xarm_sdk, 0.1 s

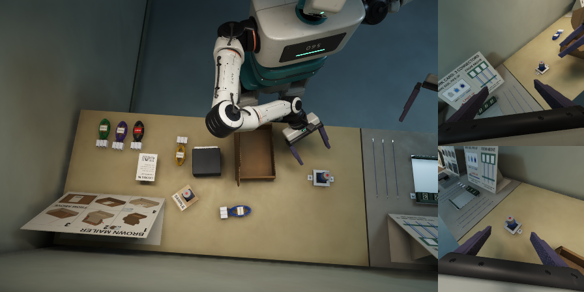R 435 1 165, 59 37 -72, 26 -93 -26, 110. L 461 342 320, 65 -41 -64, -69 -68 -26, 128. Base. Camera 601 -433 1256, -25 7 -96, 25 97 1
right.set_servo_cartesian([435.4, 0.8, 164.7, -159.8, -39.9, 2.3])
right.set_gripper_position(728)
left.set_servo_cartesian([460.8, 342.4, 319.5, -157.7, -46.4, -62.1])
left.set_gripper_position(850)
base.move(0.0, 0.0, 0.0)

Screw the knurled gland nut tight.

right.set_servo_cartesian([429.9, -3.2, 165.3, -163.4, -44.3, 8.7])
left.set_servo_cartesian([461.0, 342.2, 319.3, -157.7, -46.4, -62.2])
base.move(0.1, -0.1, 0.0)
